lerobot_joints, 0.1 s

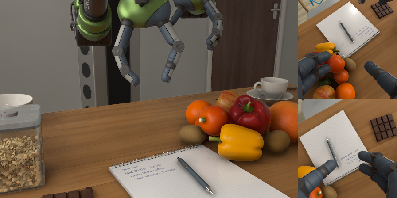R joints 31 21 101 40 -92 106, 608 -451 193, 30 -17 -94, -65 -76 -7, 36, tips 0 -27 146, 12 26 147, -12 26 147. L joints -39 38 77 43 -98 70, 558 -277 230, 35 -40 -85, -85 -52 -10, 55, tips 0 37 145, 12 -35 146, -12 -35 146. Torso joints 595. Camera 997 -817 303, -70 66 -28, 68 73 -1
{"right_j1.pos": 30.6, "right_j2.pos": 20.8, "right_j3.pos": 101.2, "right_j4.pos": 39.6, "right_j5.pos": -92.0, "right_j6.pos": 105.8, "right_grip.pos": 28, "right_thumb_x.pos": 0.0, "right_thumb_y.pos": -26.9, "right_thumb_z.pos": 145.6, "right_index_x.pos": 11.5, "right_index_y.pos": 26.0, "right_index_z.pos": 146.7, "right_middle_x.pos": -11.5, "right_middle_y.pos": 26.0, "right_middle_z.pos": 146.7, "left_j1.pos": -38.9, "left_j2.pos": 38.4, "left_j3.pos": 76.9, "left_j4.pos": 42.8, "left_j5.pos": -97.8, "left_j6.pos": 70.1, "left_grip.pos": 44, "left_thumb_x.pos": 0.0, "left_thumb_y.pos": 36.7, "left_thumb_z.pos": 145.4, "left_index_x.pos": 11.5, "left_index_y.pos": -35.3, "left_index_z.pos": 146.5, "left_middle_x.pos": -11.5, "left_middle_y.pos": -35.3, "left_middle_z.pos": 146.5, "t1.pos": 594.6}

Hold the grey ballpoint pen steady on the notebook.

{"right_j1.pos": 27.8, "right_j2.pos": 28.8, "right_j3.pos": 89.9, "right_j4.pos": 39.2, "right_j5.pos": -97.4, "right_j6.pos": 104.5, "right_grip.pos": 29, "right_thumb_x.pos": 0.0, "right_thumb_y.pos": -27.2, "right_thumb_z.pos": 145.6, "right_index_x.pos": 11.5, "right_index_y.pos": 26.4, "right_index_z.pos": 146.5, "right_middle_x.pos": -11.5, "right_middle_y.pos": 26.4, "right_middle_z.pos": 146.5, "left_j1.pos": -41.7, "left_j2.pos": 38.7, "left_j3.pos": 73.1, "left_j4.pos": 41.6, "left_j5.pos": -83.5, "left_j6.pos": 72.0, "left_grip.pos": 44, "left_thumb_x.pos": 0.0, "left_thumb_y.pos": 36.8, "left_thumb_z.pos": 145.7, "left_index_x.pos": 11.5, "left_index_y.pos": -35.3, "left_index_z.pos": 146.6, "left_middle_x.pos": -11.5, "left_middle_y.pos": -35.3, "left_middle_z.pos": 146.6, "t1.pos": 594.6}
